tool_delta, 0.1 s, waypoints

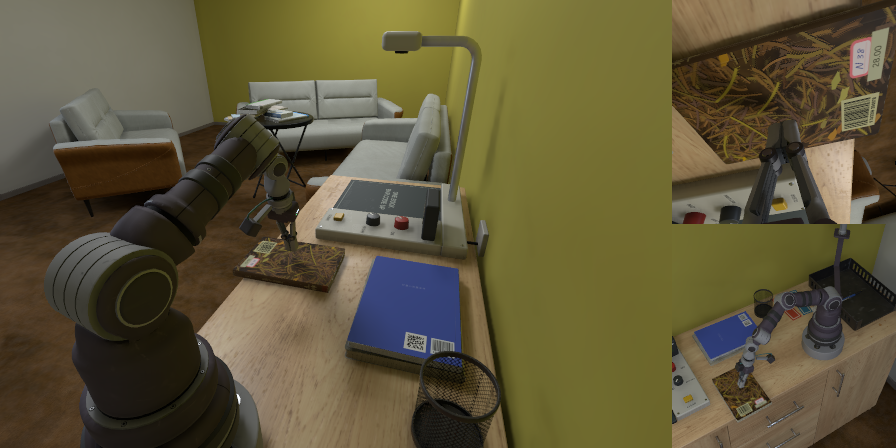R -91 357 584, 8 96 26, -97 1 26, 0. Camera 1215, 0 47 88, 100 0 0

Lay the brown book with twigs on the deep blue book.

R498501500499499501500
